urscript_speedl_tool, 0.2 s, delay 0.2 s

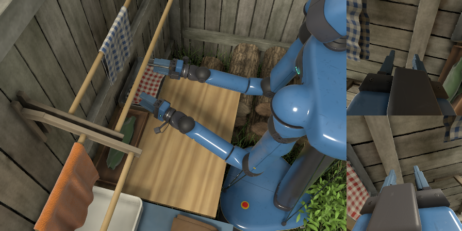R -136 1171 1013, -97 -15 17, 15 -99 -4, 50. L -188 1170 821, -84 -15 52, -15 99 5, 50. Base. Camera 1423, -4 85 53, 100 5 0

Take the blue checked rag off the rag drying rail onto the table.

speedl(in_tool([0.045, 0.105, 0.079, -0.55, 0.05, -0.11]), a=5) # right
rq_move(111) # right
speedl(in_tool([-0.067, -0.109, 0.057, 0.60, -0.12, 0.13]), a=5) # left
rq_move(108) # left
set_base([0.000, 0.000, 0.00])
